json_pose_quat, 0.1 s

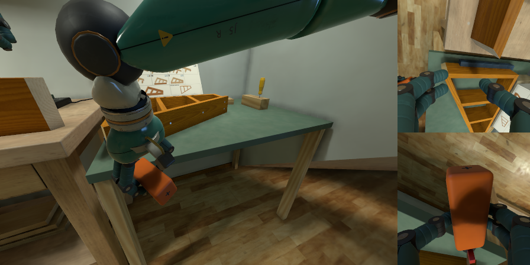R 421 103 31, 28 5 -96, -75 64 -18, 35, tips 0 -21 142, 12 30 148, -12 31 148. L 481 353 290, 35 1 -94, 82 49 31, 44, tips 0 31 145, 12 -30 147, -12 -30 147. Base. Head 0 25. Camera 199 0 235, 91 0 -42, 0 -100 0
{"right": {"position": [0.421, 0.103, 0.031], "rotation": [0.140, -0.424, 0.894, -0.037], "gripper": 0.035, "thumb": [0.000, -0.021, 0.142], "index": [0.012, 0.030, 0.148], "middle": [-0.012, 0.031, 0.148]}, "left": {"position": [0.481, 0.353, 0.290], "rotation": [0.150, 0.496, 0.850, 0.093], "gripper": 0.044, "thumb": [0.000, 0.031, 0.145], "index": [0.012, -0.030, 0.147], "middle": [-0.012, -0.030, 0.147]}, "base": [0.000, 0.000, 0.000], "head": [0.000, 0.435]}

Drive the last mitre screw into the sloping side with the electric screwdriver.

{"right": {"position": [0.426, 0.109, 0.032], "rotation": [0.141, -0.424, 0.894, -0.037], "gripper": 0.020, "thumb": [0.000, 0.011, 0.123], "index": [0.012, -0.002, 0.137], "middle": [-0.012, -0.002, 0.136]}, "left": {"gripper": 0.043, "index": [0.012, -0.030, 0.146]}}
